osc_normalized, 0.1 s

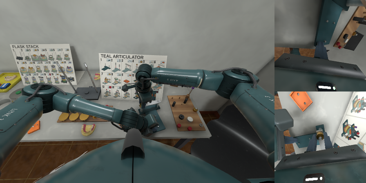R 438 -39 83, 0 0 -100, 96 29 1, 23. L 320 -96 29, 16 -57 -81, 22 -78 59, 0. Base. Head -2 47. Camera 109 -2 534, 69 -2 -73, -3 -100 0

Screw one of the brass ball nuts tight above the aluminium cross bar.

[0.000, 0.000, 0.000, 0.002, 0.005, -0.293, 0.76, 0.000, 0.000, 0.000, 0.000, 0.000, 0.000, 0.99, 0.000, 0.000, 0.000, 0.000, 0.000]
